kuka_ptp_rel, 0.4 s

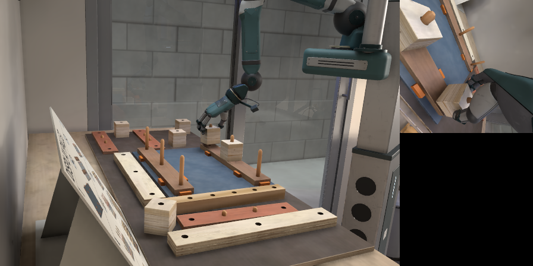R joints -34 62 124 -50 -39, 440 248 101, 40 -19 -90, 43 90 0, 50, tips 14 13 124, 23 78 125, 6 78 125. Torso joints 840. Base. Camera -357 1334 414, 60 -77 -24, -78 -62 5

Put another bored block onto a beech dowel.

PTP_REL {A1 0.14, A2 1.58, A3 -1.35, A4 0.00, A5 1.08}
GRIP(35.5)
